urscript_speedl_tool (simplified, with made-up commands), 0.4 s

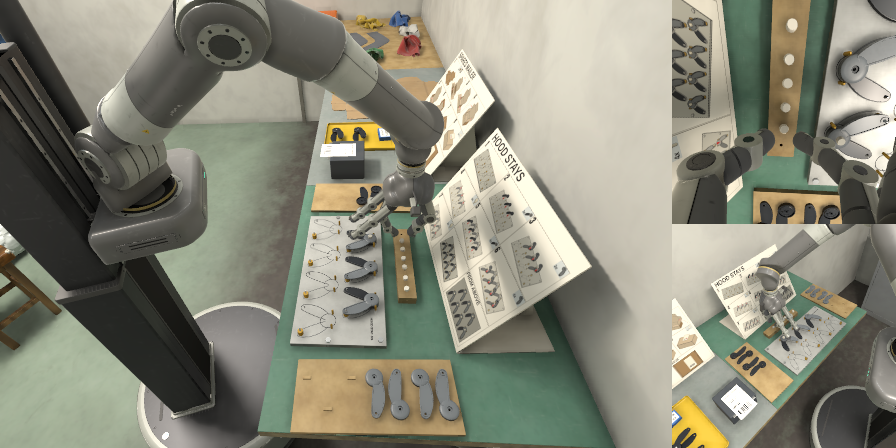R 131 613 625, -1 100 0, -100 -1 5, 19, tips 0 -22 176, 30 123 159, 0 20 178, -30 123 159. Base. Camera 1485, -4 68 73, 100 6 0

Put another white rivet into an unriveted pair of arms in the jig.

speedl(in_tool([0.003, -0.003, 0.049, 0.00, 0.00, 0.00]), a=5)
rq_move(222)
set_thumb([0.000, 0.000, 0.000])
set_index([0.000, 0.000, 0.000])
set_middle([0.000, 0.000, 0.000])
set_ring([0.000, 0.000, 0.000])
set_base([0.000, 0.000, 0.000])
